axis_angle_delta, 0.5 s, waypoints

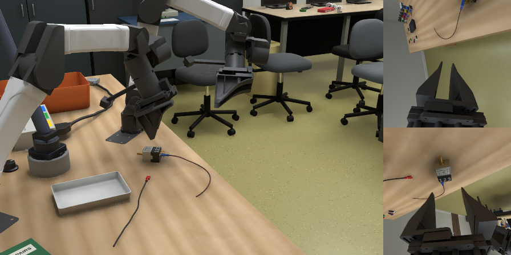R 216 156 882, 39 13 -91, -34 94 -2, 62. L 340 295 934, 23 -71 -66, -26 61 -75, 22. Camera 743 -755 1332, -38 84 -39, 91 41 0

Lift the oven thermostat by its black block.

right position: 0.7 -0.3 -6.0; rotation: 0.11 0.43 -0.89 3.0; gripper: 6.2
